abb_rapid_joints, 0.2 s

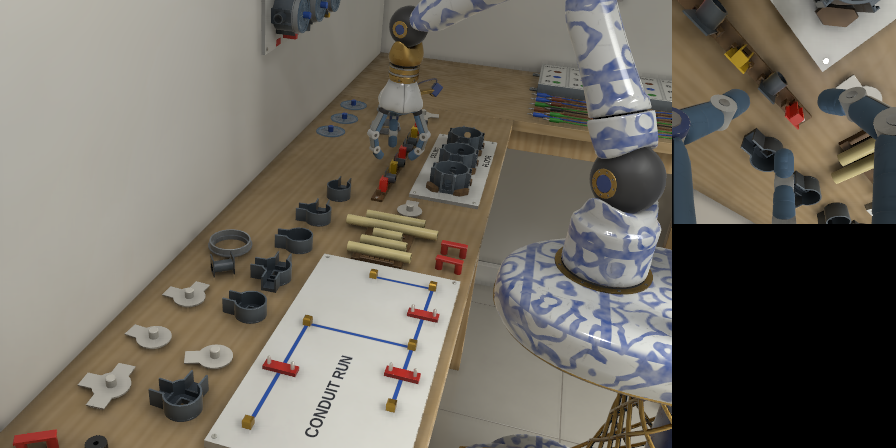R joints 45 26 23 99 -12 56 -127, 476 -216 96, 2 -2 -100, -33 94 -2, 60, tips 0 -38 147, 33 19 147, -33 19 147. Torso joints 490. Base. Camera 236 1103 655, 23 -84 -49, -96 -29 5
MoveAbsJ [45.1,25.7,23.1,98.8,-12.2,56.5,-127.1], vmax, fine, tool0;
g_MoveTo 60.0;
Set_thumb [0.0,-38.1,146.8];
Set_index [33.0,18.6,146.6];
Set_middle [-32.9,19.0,146.7];
Set_torso [489.6];
Set_base [0.0,0.0,0.0];

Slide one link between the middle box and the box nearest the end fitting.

MoveAbsJ [39.4,26.4,26.5,98.5,-14.1,56.8,-128.4], vmax, fine, tool0;
g_MoveTo 61.2;
Set_thumb [0.0,-38.5,146.9];
Set_index [33.5,18.8,146.7];
Set_middle [-33.4,19.2,146.8];
Set_base [0.0,-0.1,0.0];
